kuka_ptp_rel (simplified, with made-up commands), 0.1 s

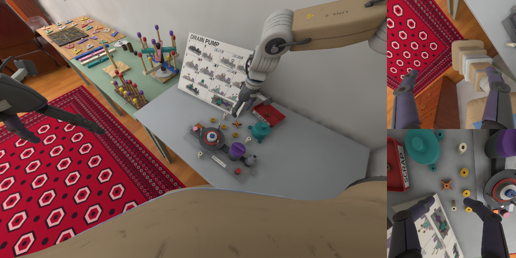R joints 109 29 -122 94 -67 14 37, 406 -294 118, 0 0 -100, -44 90 0, 55, tips 0 -41 146, 0 31 147. L joints 151 40 -122 131 -67 41 -93, 265 241 307, 0 0 -100, 0 -100 0, 126, tips 0 75 146, 0 -74 147. Torso joints 569. Base. Camera 68 -41 566, 53 -6 -84, -15 -99 -2

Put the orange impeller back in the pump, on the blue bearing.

R: PTP_REL {A1 -2.20, A2 -0.02, A3 -0.51, A4 -1.60, A5 1.40, A6 -1.22, A7 -1.36}
R: GRIP(41.6)
R: SET_thumb({thumb_x 0.0, thumb_y 3.4, thumb_z 0.0})
